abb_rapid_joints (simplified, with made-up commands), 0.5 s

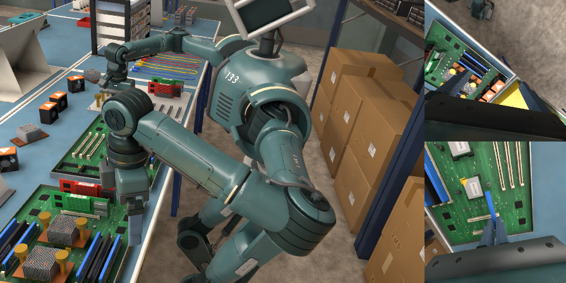R joints 83 59 -85 107 -93 90 -29, 439 -270 88, -1 1 -100, 98 -21 -1, 6. L joints 103 85 -82 114 -80 108 -134, 351 408 219, 0 0 -100, -26 97 0, 110. Torso joints 370. Base. Camera 312 913 679, -16 -85 -50, -99 12 12
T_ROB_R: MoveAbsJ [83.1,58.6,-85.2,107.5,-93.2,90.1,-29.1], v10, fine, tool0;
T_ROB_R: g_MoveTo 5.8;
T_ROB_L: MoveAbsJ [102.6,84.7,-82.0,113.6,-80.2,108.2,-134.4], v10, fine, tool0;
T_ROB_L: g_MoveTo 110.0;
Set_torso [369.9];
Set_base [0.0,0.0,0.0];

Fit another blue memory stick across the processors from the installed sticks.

T_ROB_R: MoveAbsJ [83.2,37.2,-87.5,91.7,-94.5,88.3,-22.9], v300, fine, tool0;
T_ROB_R: g_MoveTo 0.0;
T_ROB_L: MoveAbsJ [102.8,84.6,-81.8,113.5,-80.0,108.6,-134.3], v10, fine, tool0;
Set_torso [367.4];
Set_base [-0.2,0.1,0.0];
